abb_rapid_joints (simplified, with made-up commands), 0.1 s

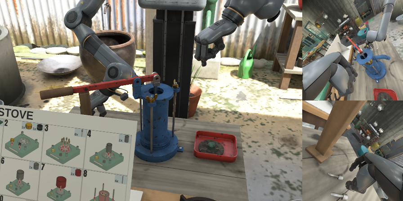R joints 25 40 -66 93 9 -93 119, 493 -240 64, -8 -8 -99, 53 -85 3, 18, tips 17 22 124, 26 70 125, 6 44 75, -13 40 67. L joints 121 77 -146 113 -17 19 106, 507 153 348, 2 0 -100, -47 88 -1, 0, tips 23 -43 81, 24 -48 124, 6 -44 75, -13 -40 67. Torso joints 673. Base. Camera 1312 126 685, -85 -15 -51, -17 98 0
T_ROB_R: MoveAbsJ [24.6,40.0,-65.6,92.9,9.3,-92.7,118.6], v10, fine, tool0;
T_ROB_R: g_MoveTo 17.9;
T_ROB_R: Set_thumb [16.9,22.5,123.7];
T_ROB_R: Set_index [25.6,69.8,124.9];
T_ROB_R: Set_middle [5.6,43.9,75.3];
T_ROB_R: Set_ring [-13.1,40.0,67.1];
T_ROB_L: MoveAbsJ [120.5,76.6,-146.3,113.5,-16.8,19.2,105.9], v10, fine, tool0;
T_ROB_L: g_MoveTo 0.0;
T_ROB_L: Set_thumb [23.4,-43.5,80.9];
T_ROB_L: Set_index [23.5,-47.5,124.0];
T_ROB_L: Set_middle [5.6,-44.0,75.3];
T_ROB_L: Set_ring [-13.1,-40.2,66.9];
Set_torso [672.9];
Set_base [0.0,0.0,0.0];

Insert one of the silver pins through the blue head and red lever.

T_ROB_R: MoveAbsJ [24.5,38.1,-65.4,90.3,9.4,-93.0,120.2], v150, fine, tool0;
T_ROB_R: g_MoveTo 17.7;
T_ROB_R: Set_thumb [17.2,22.7,123.6];
T_ROB_R: Set_index [25.7,69.9,125.3];
T_ROB_R: Set_middle [5.6,43.9,75.8];
T_ROB_R: Set_ring [-13.1,40.0,67.2];
T_ROB_L: Set_thumb [23.4,-44.0,80.9];
T_ROB_L: Set_index [23.3,-47.4,124.2];
T_ROB_L: Set_middle [5.6,-43.7,75.5];
T_ROB_L: Set_ring [-13.0,-40.6,66.7];
